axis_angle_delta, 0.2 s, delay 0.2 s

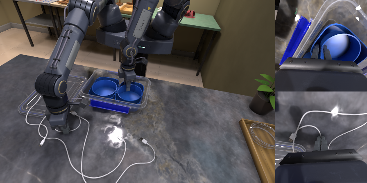R 684 -144 13, 6 1 -100, 92 38 6, 3. L 386 32 37, 0 0 -100, 86 51 0, 16. Base. Camera 982 162 560, -74 -9 -67, -19 98 8

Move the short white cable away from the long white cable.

right position: 0.4 -0.7 1.0; rotation: 0.16 -0.99 0.00 0.4; gripper: 0.0
left position: 0.2 0.0 5.6; rotation: -0.16 0.15 -0.98 0.3
base: 0.0 0.0 0.0
